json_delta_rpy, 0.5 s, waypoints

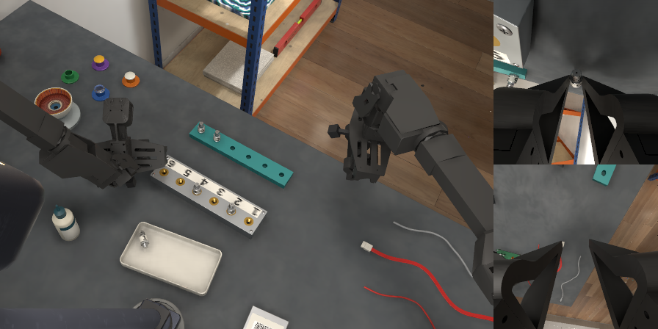R 350 -196 185, 0 0 -100, 96 28 0, 33. L 309 214 28, 71 19 -67, -37 92 -14, 15. Camera -163 -172 882, 52 17 -84, 41 -91 8

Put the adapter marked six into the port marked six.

{"right": {"position": {"x": 0.0, "y": 0.0, "z": 0.2}}, "left": {"position": {"x": -0.6, "y": -0.9, "z": 25.1}, "rotation": {"roll": -0.1, "pitch": 0.0, "yaw": 0.1}, "grip": 0.18}}
